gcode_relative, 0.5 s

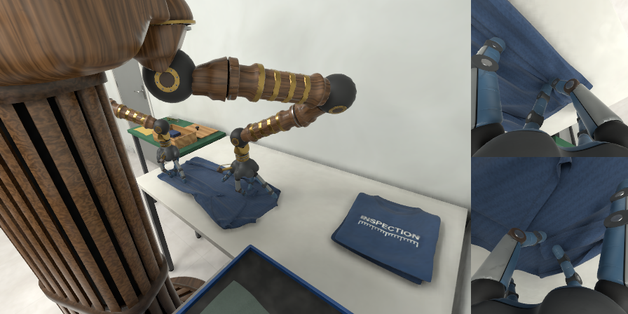R 444 -297 32, 8 -3 -100, 95 -28 9, 25, tips 0 -22 179, 142 0 161, 0 22 179, -146 0 158. L 519 160 23, 0 0 -100, -90 44 0, 0, tips 0 11 181, 115 0 177, 0 -6 182, -116 0 177. Base. Camera -422 -579 694, 83 31 -47, 31 -95 -8

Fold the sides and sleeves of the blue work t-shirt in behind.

T1 G91 G1 X-0.3 Y-0.5 Z-5.7 A0.1 B0.5 C0.0 S25.2
T1 M100 (index) -1.1 0.0 1.4
